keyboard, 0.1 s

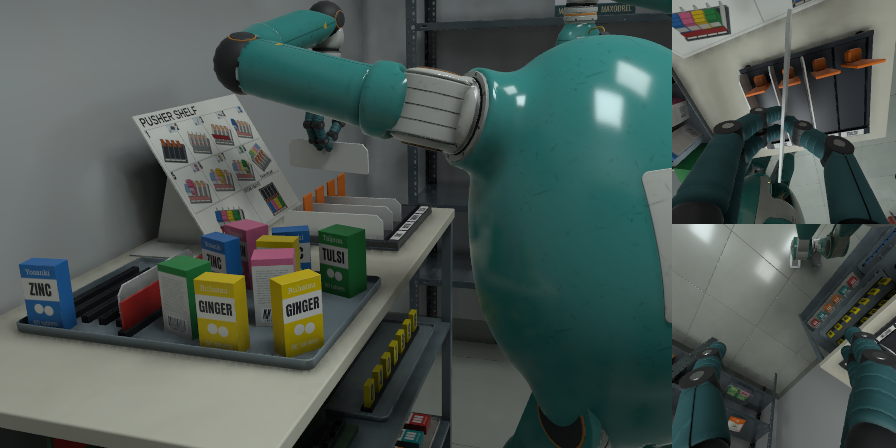R 455 153 1358, 0 100 1, -94 1 -35, 126, tips 0 -75 146, 12 74 147, -12 74 147. L -27 215 1380, -3 100 -6, 61 7 79, 0, tips 0 6 144, 12 -7 146, -12 -8 146. Base. Camera 400, -1 27 96, 100 4 0

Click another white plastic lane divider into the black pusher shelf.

L> d16 f1 w19 q4
